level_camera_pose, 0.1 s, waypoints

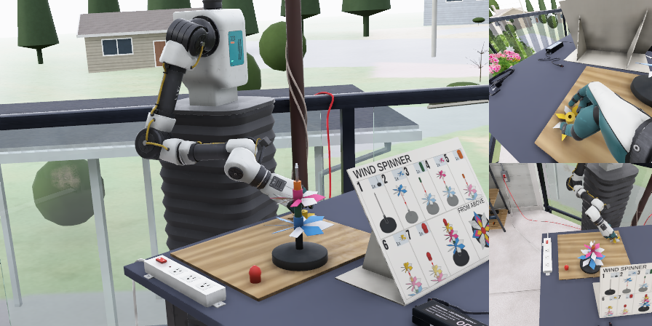R 136 533 1643, 44 74 51, 76 0 -65, 24, tips 15 20 124, 15 74 125, 6 43 74, -10 40 66, -21 40 59. Base. Camera 595, -1 24 97, 100 6 0
R534633661544574551576500435024t500500500i500500500m500500500r500500500l500500500 B500500500

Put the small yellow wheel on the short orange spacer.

R534635661544574551576500435018t500506499i500495500r500500498l499500500
